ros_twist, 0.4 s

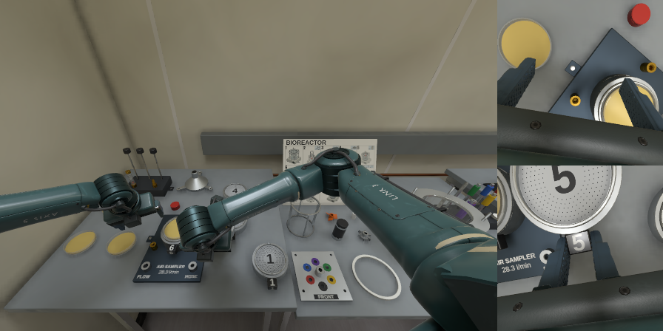R 426 -39 94, 36 -12 -92, -34 -94 -1, 25. L 582 152 111, 41 3 -91, 10 -100 1, 100. Base. Camera 113 -30 570, 78 -28 -56, -34 -94 0

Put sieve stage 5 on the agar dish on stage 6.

right_twist: {linear: {x: 0.137, y: 0.028, z: 0.013}, angular: {x: -0.01, y: 0.00, z: 0.02}}
right_gripper: {position: 0.015}
left_twist: {linear: {x: 0.044, y: 0.169, z: -0.084}, angular: {x: 0.00, y: 0.00, z: 0.00}}
left_gripper: {position: 0.100}
cmd_vel: {linear: {x: 0.000, y: 0.000}, angular: {z: 0.000}}
